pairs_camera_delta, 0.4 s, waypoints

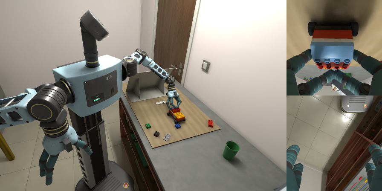R -235 205 500, -4 84 53, 64 -38 66, 112, tips 19 -66 131, 19 66 131, -19 66 131, -19 -66 131. L 253 94 1265, 19 98 -3, 92 -17 36, 56, tips 18 33 130, 19 -40 131, -19 -5 124, -19 6 124. Base. Camera 1702, 4 -85 -53

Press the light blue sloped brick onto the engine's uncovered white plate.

R: position x=+0 y=+0 z=+0 rotation rx=+0.0 ry=+0.0 rz=-0.1 index index_x=+0 index_y=+0 index_z=+0 middle middle_x=+0 middle_y=+0 middle_z=+0 | L: position x=+0 y=-5 z=-4 rotation rx=-0.1 ry=-0.1 rz=+0.1 grip=+7 thumb thumb_x=+0 thumb_y=+5 thumb_z=+0 index index_x=+0 index_y=-5 index_z=+0 middle middle_x=+0 middle_y=-4 middle_z=+1 ring ring_x=+0 ring_y=+5 ring_z=+1 | base forward=+0 left=+0 turn_left=+0.0
